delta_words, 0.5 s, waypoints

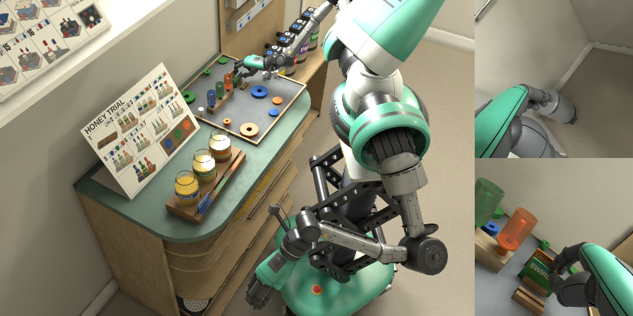R 18 1233 1573, -38 90 20, -80 -43 42, 10, tips 19 58 116, 21 83 125, 4 83 125, -9 33 68, -20 34 62. L 71 1113 550, 1 100 -1, 79 0 61, 96, tips 15 12 123, 21 -106 124, 4 -106 125, -12 -107 122, -28 -104 102. Base. Camera 2083, 0 74 67, 100 1 0

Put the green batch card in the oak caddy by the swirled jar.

R left 2 down 7 away 2 tipaway 0 open 1t500500500i500500500m500500500r499500500l501500500 L right 0 B500500500
